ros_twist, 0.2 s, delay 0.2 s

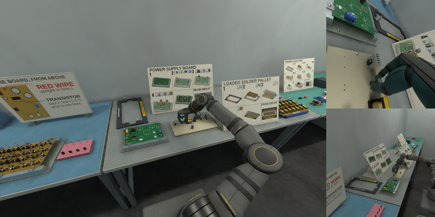R 504 -120 32, 0 0 -100, 70 71 0, 3, tips 12 28 105, 13 51 106, 5 37 62. Base. Camera 24 135 528, 78 -21 -60, -26 -97 0

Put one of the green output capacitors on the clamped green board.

twist: {linear: {x: 0.010, y: 0.027, z: 0.091}, angular: {x: -0.03, y: -0.13, z: -0.22}}
gripper: {position: 0.000}
thumb: {thumb_x: 0.002, thumb_y: 0.008, thumb_z: 0.002}
index: {index_x: 0.001, index_y: -0.009, index_z: 0.001}
middle: {middle_x: 0.000, middle_y: 0.001, middle_z: -0.011}
cmd_vel: {linear: {x: 0.000, y: 0.000}, angular: {z: 0.00}}
